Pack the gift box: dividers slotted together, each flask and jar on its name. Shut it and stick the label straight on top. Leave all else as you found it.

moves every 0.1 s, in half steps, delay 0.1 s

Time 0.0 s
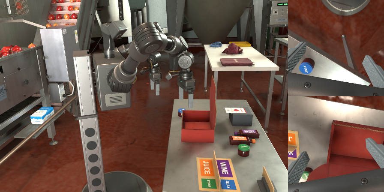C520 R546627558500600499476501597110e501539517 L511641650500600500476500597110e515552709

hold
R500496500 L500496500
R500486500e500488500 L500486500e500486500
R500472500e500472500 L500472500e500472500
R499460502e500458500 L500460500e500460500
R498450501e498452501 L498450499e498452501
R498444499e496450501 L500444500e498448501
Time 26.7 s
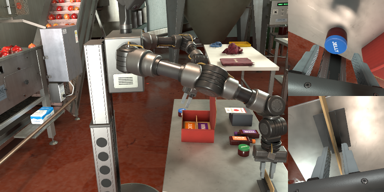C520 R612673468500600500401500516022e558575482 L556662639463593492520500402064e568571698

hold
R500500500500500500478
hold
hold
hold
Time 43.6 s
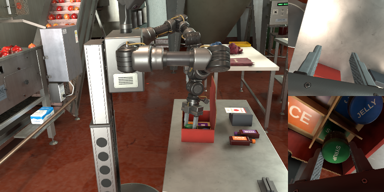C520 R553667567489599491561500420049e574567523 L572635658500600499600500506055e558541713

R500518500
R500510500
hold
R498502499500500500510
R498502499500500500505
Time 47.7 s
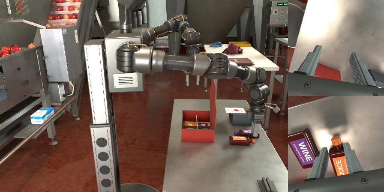C520 R630666543500600501484501401029e574573529 L572635658500600499600500506055e558541713

hold
hold
hold
R498516499
R498534499501500498500
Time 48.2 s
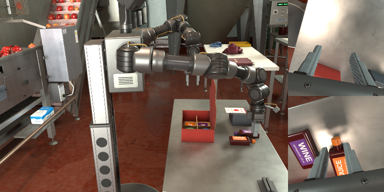C520 R630666543500600500484500401029e574573530 L572635658500600499600500506055e558541713

R500548500
R502546501
R502536501
R499526502
R500514500
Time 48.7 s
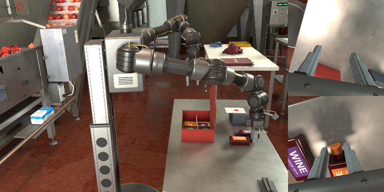C520 R630676543500600500484500401029e573581534 L572635658500600499600500506055e558541713

R498508499
R500502500
hold
hold
R500500500500500500470
hold
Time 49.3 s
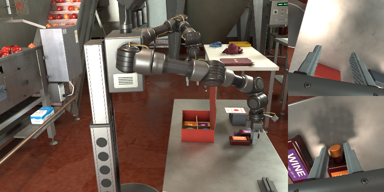C520 R630678543500600500484500401029e572583535 L572635658500600499600500506055e558541713

hold
hold
hold
hold
R498470499
R493444494500502500500
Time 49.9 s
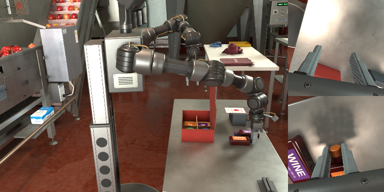C520 R630677543500600500484500401021e573582534 L572635658500600499600500506055e558541713

R472440475502508499500
R444458457505512495500
R425470443509518492500
R412474438510524493500
R402476437510528493500
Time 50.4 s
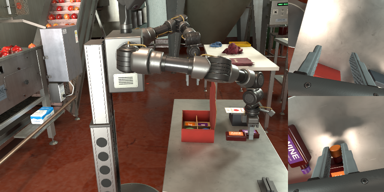C520 R621667537505600502477503403021e570572508 L572635658500600499600500506055e558541713

R394476441512532495500
R390474448513536498500e421492369
R386472455516538501500e418492385
R383470465518542503500e415492397
R381466479519548505500e419492413
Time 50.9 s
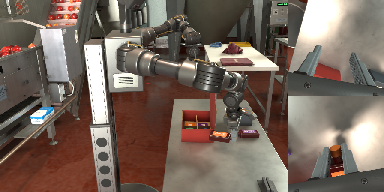C520 R597661524512599510453514413021e552570474 L572635658500600499600500506055e558541713

R381462502518554509500e432490433
R384462527517560515500e460490464
R397466556512560518500e501490498
R414476584507558521500e548496545
R435484604501556519500e587488583
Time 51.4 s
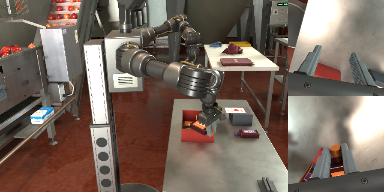C520 R567652528513598517416520449021e542568463 L572635658500600499600500506055e558541713

R454492618496550520500e612470625
R466498619493546519500e615458651
R476500622491544516500e602464668
R478504623490542514500e583464677
R482506622489540509500e563472680
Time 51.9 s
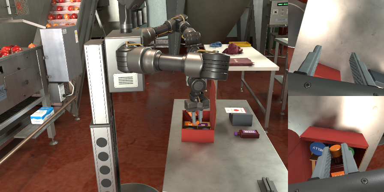C520 R559651553505599510402507483021e564562490 L572635658500600499600500506055e558541713

R486508617490538507500e542486668
R486510606490536506500e524490650
R490508580493528504500e509484615
R496500545e502478565
hold
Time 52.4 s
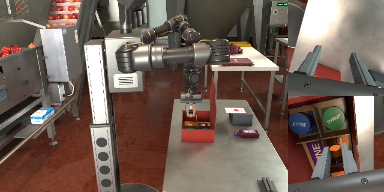C520 R556653581501600499401501514021e574556532 L572635659500600499600500506055e558541713

hold
hold
hold
R499498502
hold
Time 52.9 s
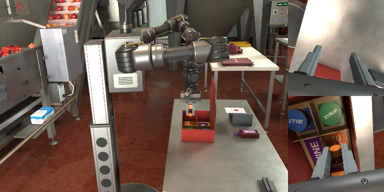C520 R556653581500600500401500515021e574556531 L572635658500600499600500506055e558541713

R499498502
hold
hold
R500498500
hold
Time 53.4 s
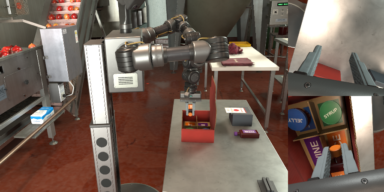C520 R556653582500600500401500515021e574556532 L572635658500600499600500506055e558541713

R500502500
R500524500502502501500
R500552500
R500570500
R502572501502500499500
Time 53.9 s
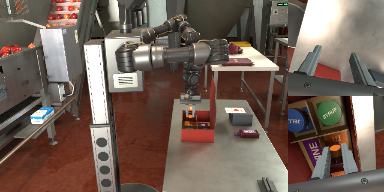C520 R556659582500600500401500515021e574563532 L572635658500600499600500506055e558541713

R500566500
R500558500
R498544499e496532507
R499532502
R499518502
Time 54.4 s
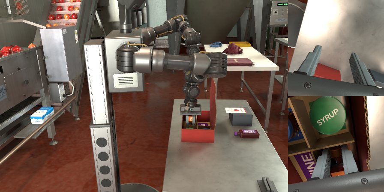C520 R556674582500600501401500515021e574574533 L572635658500600499600500506055e558541713

R500510500
hold
R500500500500500500510
R500500500500500500506
hold
